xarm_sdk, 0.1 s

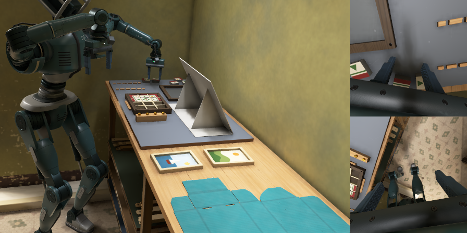R 398 -124 1176, 0 0 -100, 0 -100 0, 110. L 168 617 932, 1 -1 -100, -89 -46 0, 56. Base. Camera 1409 -1195 1590, -47 80 -38, 84 53 8
right.set_servo_cartesian([397.7, -124.4, 1176.0, -179.9, -0.1, -0.1])
right.set_gripper_position(850)
left.set_servo_cartesian([168.2, 617.3, 932.3, -179.9, -0.5, -62.4])
left.set_gripper_position(434)
base.move(0.0, 0.0, 0.0)

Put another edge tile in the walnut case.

right.set_servo_cartesian([397.8, -124.5, 1175.4, -179.9, 0.0, -0.1])
left.set_servo_cartesian([145.3, 664.0, 932.3, -179.8, 0.0, -60.4])
base.move(0.1, -0.1, 0.0)
